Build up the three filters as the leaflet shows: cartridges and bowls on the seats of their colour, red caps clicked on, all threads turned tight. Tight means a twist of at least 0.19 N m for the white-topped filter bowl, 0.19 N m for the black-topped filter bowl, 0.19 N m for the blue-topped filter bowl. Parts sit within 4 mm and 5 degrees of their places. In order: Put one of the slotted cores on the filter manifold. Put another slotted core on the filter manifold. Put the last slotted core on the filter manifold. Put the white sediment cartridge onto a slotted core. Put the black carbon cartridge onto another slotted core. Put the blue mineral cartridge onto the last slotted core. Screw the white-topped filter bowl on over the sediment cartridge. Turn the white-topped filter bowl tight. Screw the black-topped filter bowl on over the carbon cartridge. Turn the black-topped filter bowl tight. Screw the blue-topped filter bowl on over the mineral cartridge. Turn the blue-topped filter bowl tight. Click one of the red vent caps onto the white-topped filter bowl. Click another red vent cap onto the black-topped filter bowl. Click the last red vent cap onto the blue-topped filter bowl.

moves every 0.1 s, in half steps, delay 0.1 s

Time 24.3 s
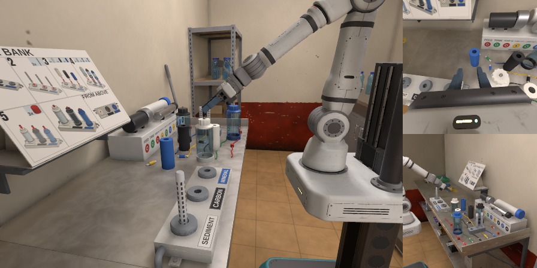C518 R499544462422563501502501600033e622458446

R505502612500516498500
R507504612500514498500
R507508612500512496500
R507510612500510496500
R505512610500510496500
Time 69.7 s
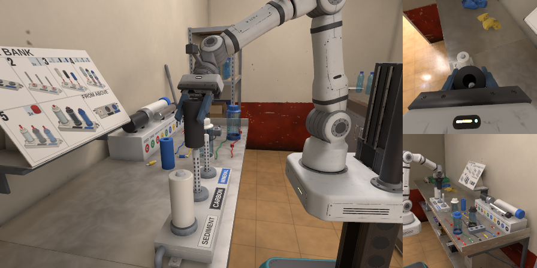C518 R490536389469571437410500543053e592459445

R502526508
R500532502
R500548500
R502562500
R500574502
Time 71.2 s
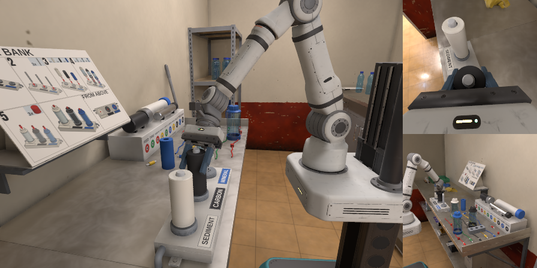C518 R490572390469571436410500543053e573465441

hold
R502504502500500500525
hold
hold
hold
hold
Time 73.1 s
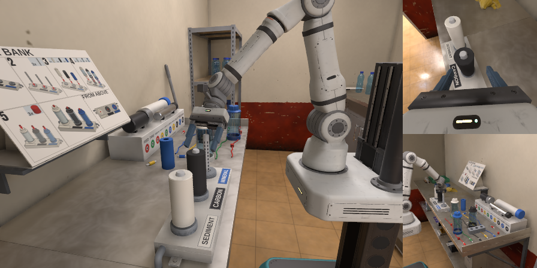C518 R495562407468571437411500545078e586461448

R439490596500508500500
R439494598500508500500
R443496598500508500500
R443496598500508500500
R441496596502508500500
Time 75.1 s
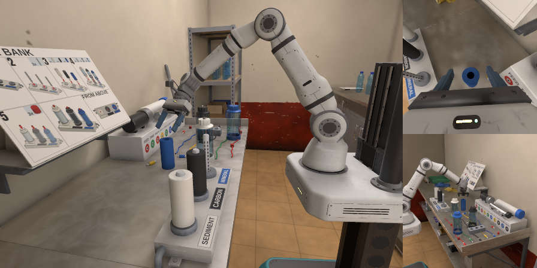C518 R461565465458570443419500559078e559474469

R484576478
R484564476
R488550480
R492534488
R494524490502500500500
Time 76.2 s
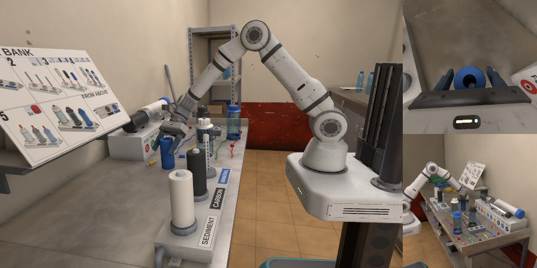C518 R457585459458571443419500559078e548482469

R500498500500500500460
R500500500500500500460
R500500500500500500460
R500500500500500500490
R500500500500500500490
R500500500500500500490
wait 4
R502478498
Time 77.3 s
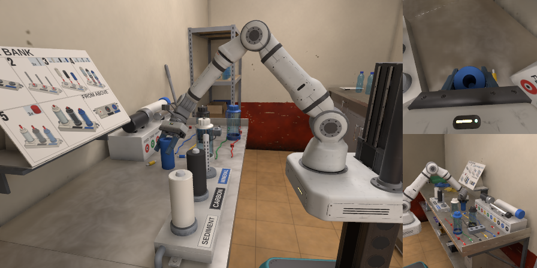C518 R457585459458571443419500559054e547482470

R506452496
R520426482
R536414468
R546408458
R550408456498498500500
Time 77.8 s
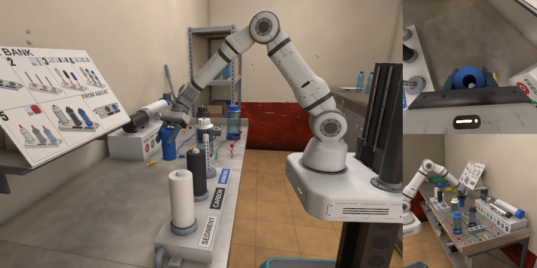C518 R459574456458571443419500559054e556475465

R552410454
R552412454
R554414450
R556418448500498500500
R562428444
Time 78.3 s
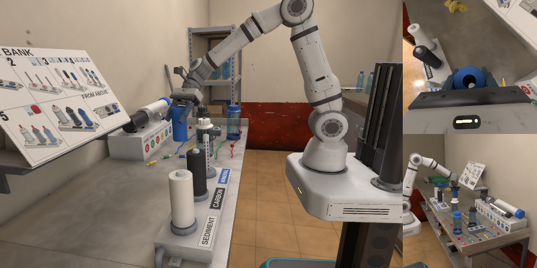C518 R473550444459571443419500559054e578463456

R568438440500498500500
R570460438
R568480440
R552498454
R534506470
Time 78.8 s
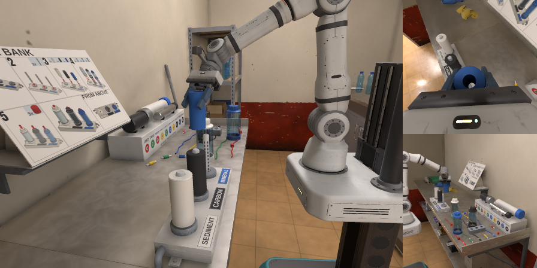C518 R490535429459571443419500558054e601458450

R516506486
hold
R500498500500498500500
hold
hold
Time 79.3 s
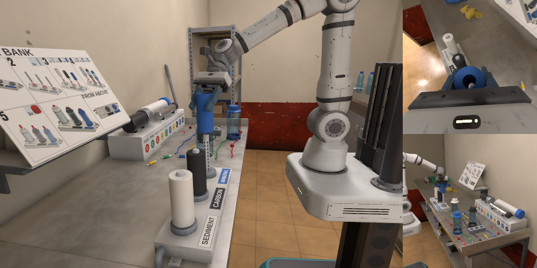C518 R496536423459571442418500558054e605458449

hold
R500508504
R500518506
R500528506
R502534502
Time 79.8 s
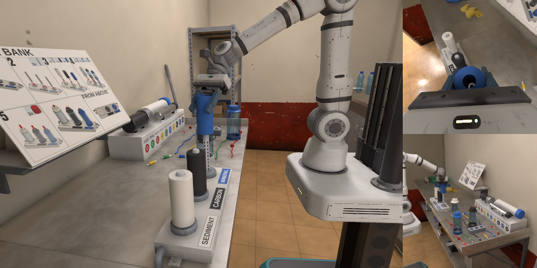C518 R496538423460571442418500557054e604458449

R502546500
R502560500
R500574502
R500580502
R502578502
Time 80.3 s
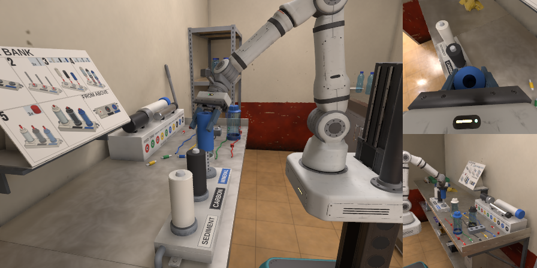C518 R496552423459570442418500557054e597459450

R502570502502502498500
R502556502
R502542500
R502530500
R502522500
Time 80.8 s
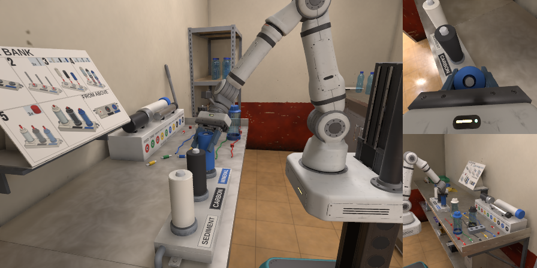C518 R496570424459571442418500558054e585461451

R502514500
hold
hold
R500504500500498500524
hold
hold
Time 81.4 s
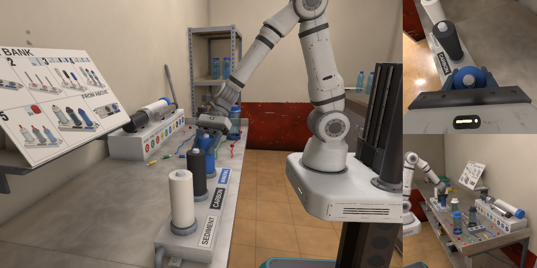C518 R496572423459571442418500557054e582461451

R500502500
hold
hold
hold
hold
R506480508
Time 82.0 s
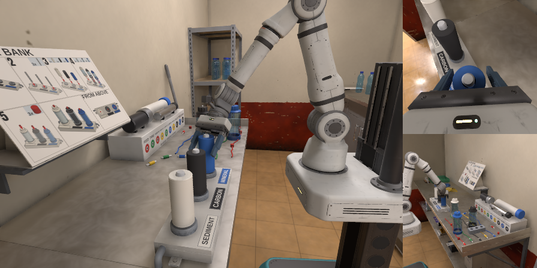C518 R496573424460571442418500557078e582462451

R512460518498502500500
R518438528
R520428534500506504500
R510424536504530514500
R498428536506556524500
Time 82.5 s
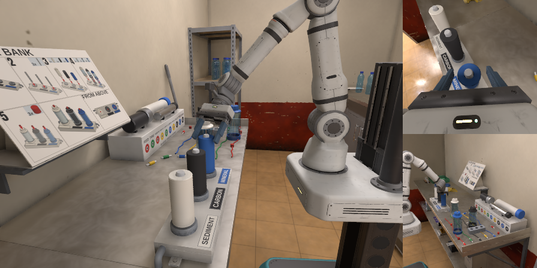C518 R499561429457570443419499559078e594459451

R492448540506564524500
R490472550504564514497
R488490558502560504500
R492494556502554500500
R496498542502540498500
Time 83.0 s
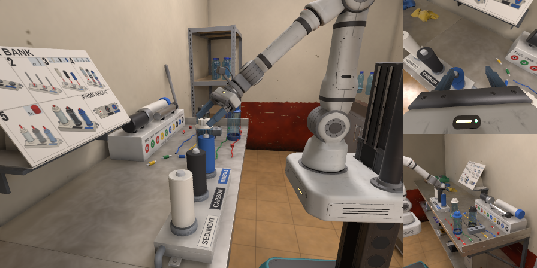C518 R498549441425563478462487591075e617458448

R500500528502526496500
R498500520502520496500
R498498518500518498500
R496498520500518498500
R498500520500518496500
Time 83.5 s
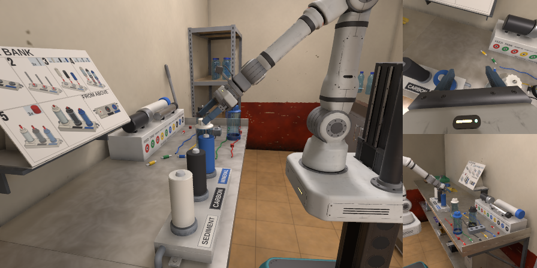C518 R497549449424565499487486598075e618458448

R500502530498530490500
R500504546496542484500
R502504552492550480500
R502502552490552478497
R504502554484558472500
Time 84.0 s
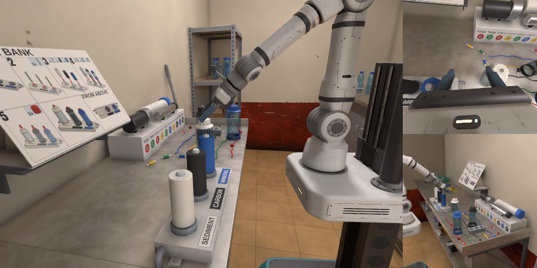C518 R497550459434572520517489598075e614458449

R506502558478566466500
R506504558470570462500
R506502556462570460500
R506498548456564462500
R504496540452554466500
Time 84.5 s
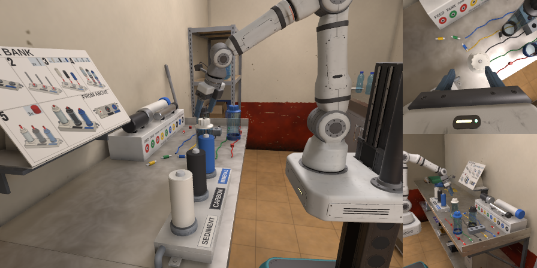C518 R498550473470591529563496578072e597458450

R504496530460540474500
R502496520472528484500
R500498508484514492500
hold
hold
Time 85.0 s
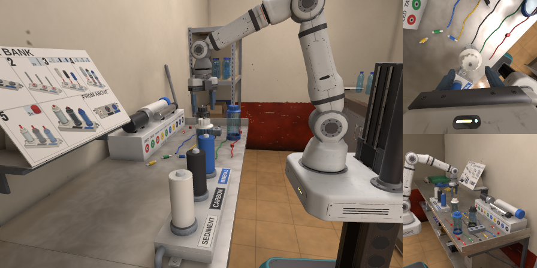C518 R499550482500600500588500548072e583461456

hold
hold
R502516502
R500536504
R500552506
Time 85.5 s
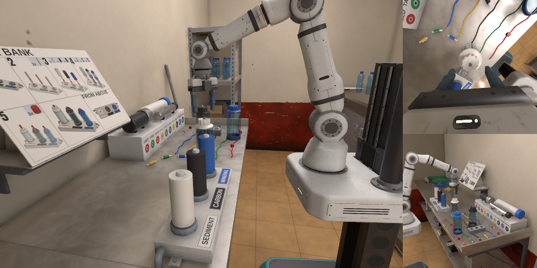C518 R499551482500600500588500548072e583462456

R500556506
R500546504
R500530502
R500516500
hold
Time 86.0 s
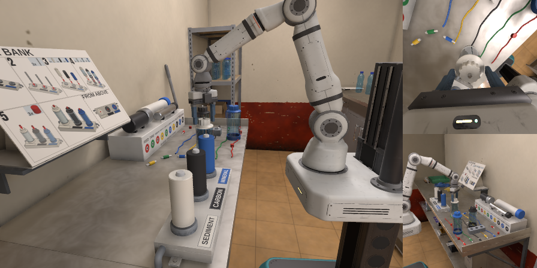C518 R498562483500600500588500548072e578463458

hold
R500498500500502500460
R500498500500502500460
R500500500500500500460
R500500500500500500460
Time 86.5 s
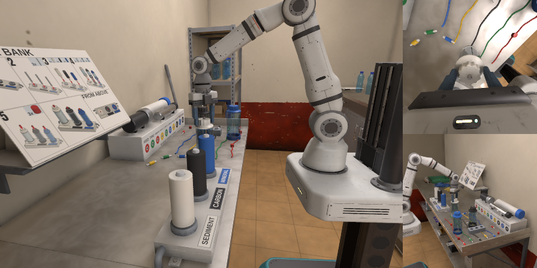C518 R499564483500600500588500547059e578463458

R500500500500500500460
R502500500500500500490
R502500500500500500490
R500500500500500500490
hold
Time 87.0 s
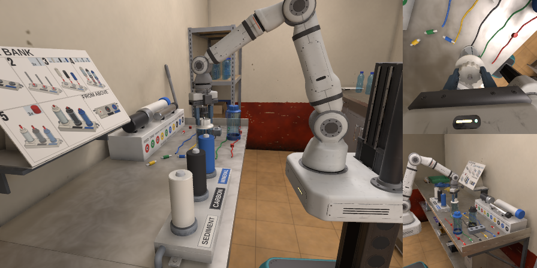C518 R499564483500600500588500547049e578463458

hold
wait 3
R500476498
R500452494500496500500
R498424476500486500500
R496408456500478500500
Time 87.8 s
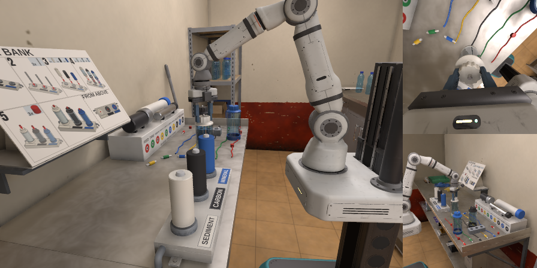C518 R498559482500600500588500548049e580463457

R494402442500472500500
R494404438500470500500
R494404438500468500500
R494404438498468500500
R494406436498468500500
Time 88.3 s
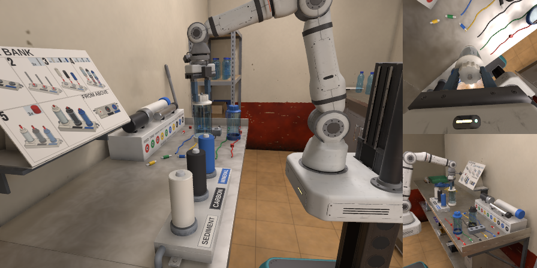C518 R497534468500600501573499568049e587460452

R494410432498468500500
R491416424500468500500
R491422418500468500500
R489432410498466500500
R489444404498466500500
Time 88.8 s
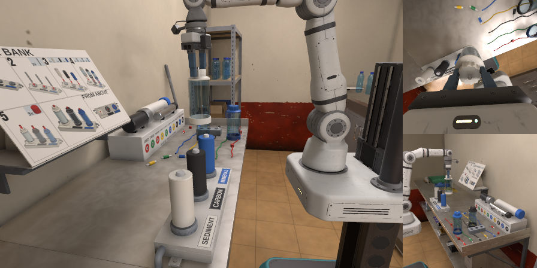C518 R495511449500600501550499587049e587460448

R489460398500466500500
R489474392500466500500
R489488390498468500500
R489500388498468500500
R489510388498468500500
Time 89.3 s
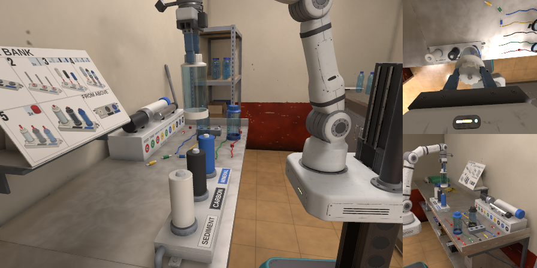C518 R492501421500600501521499598049e580462441

R489516388498470500500
R489520390498470500500
R489524392500470500500
R487528392500470500500
R487530392498470500500
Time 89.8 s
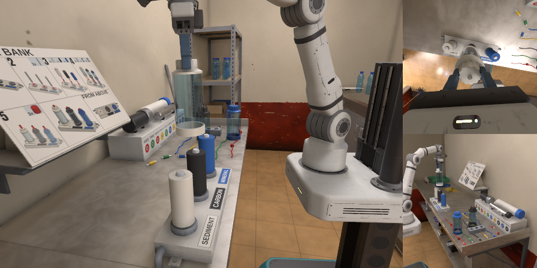C518 R489506391501600501492499600049e571467430

R489532398498470500500
R491532410498474502500
R494524432498480502500
R496516456500486500500
R498506480
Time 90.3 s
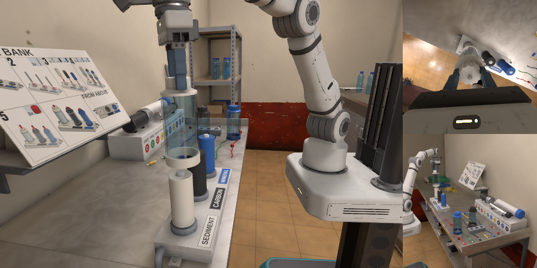C518 R486514366500600500468500595049e562476416

R500502494
hold
hold
hold
R494506502
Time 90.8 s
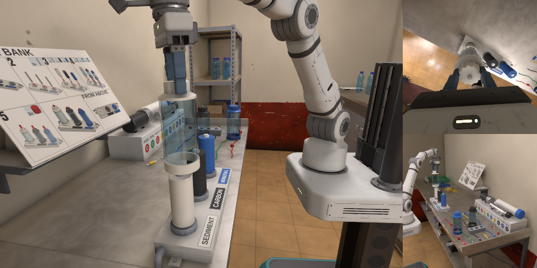C518 R486515363500600500465500594049e561477414

R490516504
R492528502
R498536500
R502548500
R502564502
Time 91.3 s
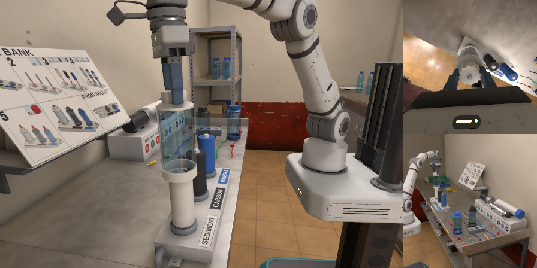C518 R484520364500600500465500594049e560477415

R500578502
R500582500
R500582500
R502576500
R502560502
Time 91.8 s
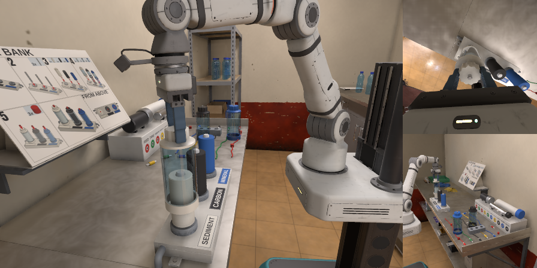C518 R484541364500600500465500594049e561477415

R502542500
R500532500
R500526500
R500514502
hold
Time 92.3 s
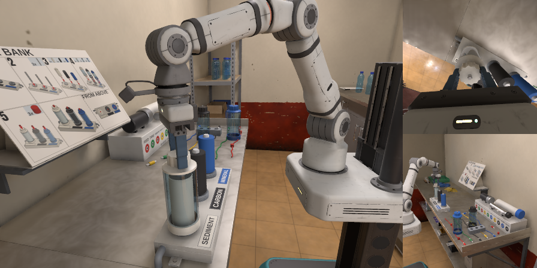C518 R484553364500600500465500594049e560477415

hold
R498506500500546500500
R498506500500592500500
R500506500502612500500
R500506500502614500500
